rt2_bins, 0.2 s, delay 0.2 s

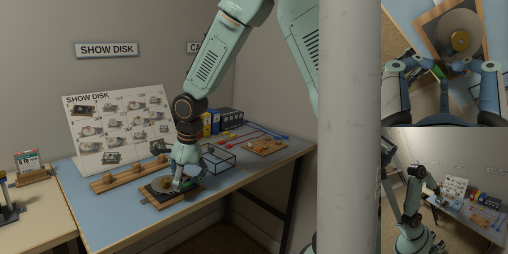R 370 98 51, 12 1 -99, 57 -82 6, 40, tips 0 -31 133, 21 12 131, -26 15 133. Base. Camera -146 457 464, 75 -56 -35, -60 -80 0

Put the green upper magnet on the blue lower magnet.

0 131 126 133 124 132 185 210 128 128 128 128 128 128 128 128 128 128 128 128
